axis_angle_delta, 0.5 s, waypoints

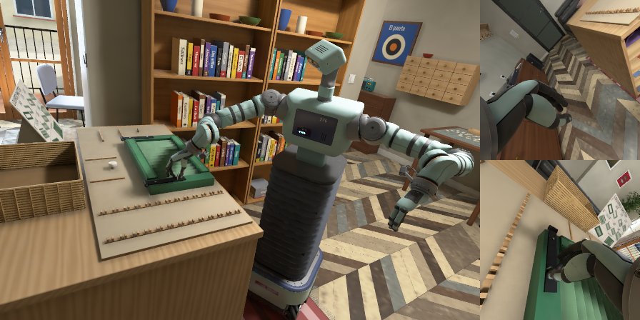R 587 -343 69, 0 0 -100, 50 -86 0, 22, tips 16 31 106, 18 76 105, 7 55 109. L 520 402 162, 0 0 -100, -94 34 0, 12, tips 12 -27 104, 20 -51 105, 6 -52 105. Base. Camera 1352 297 600, -82 -41 -40, -50 86 13

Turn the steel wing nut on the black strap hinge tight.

right position: -0.1 -0.1 0.0; rotation: -0.05 0.04 -1.00 5.6; gripper: 0.1; thumb: 0.3 1.1 -0.7; index: 0.0 0.0 0.0; middle: -0.5 -1.2 -0.5
left position: 0.0 -0.1 0.1; rotation: 0.62 0.35 -0.70 0.3; gripper: 1.2; thumb: 0.0 0.0 0.0; index: 0.0 0.0 0.0; middle: 0.0 0.0 0.0
base: 0.0 0.0 0.0
